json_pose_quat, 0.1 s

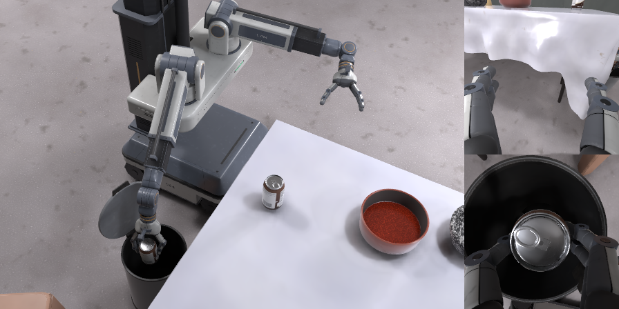R 203 -685 364, 10 -29 -95, -96 -29 -1, 58, tips 0 -39 145, 12 36 147, -12 36 147. L 628 58 691, 31 -92 -24, -95 -31 -2, 126, tips 0 75 145, 12 -74 147, -12 -74 147. Camera 983 -1529 2273, -29 57 -77, 88 48 2
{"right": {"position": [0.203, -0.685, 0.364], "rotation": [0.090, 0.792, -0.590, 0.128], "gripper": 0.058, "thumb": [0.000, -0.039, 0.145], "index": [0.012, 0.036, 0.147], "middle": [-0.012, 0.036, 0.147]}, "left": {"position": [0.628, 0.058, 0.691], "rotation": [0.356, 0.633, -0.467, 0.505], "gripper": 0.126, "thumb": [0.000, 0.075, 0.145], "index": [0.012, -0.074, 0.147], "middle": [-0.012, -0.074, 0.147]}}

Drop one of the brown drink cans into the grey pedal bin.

{"right": {"position": [0.203, -0.685, 0.354], "gripper": 0.044, "thumb": [0.000, -0.022, 0.142], "index": [0.012, 0.022, 0.145], "middle": [-0.012, 0.022, 0.145]}, "left": {"position": [0.629, 0.058, 0.680]}}
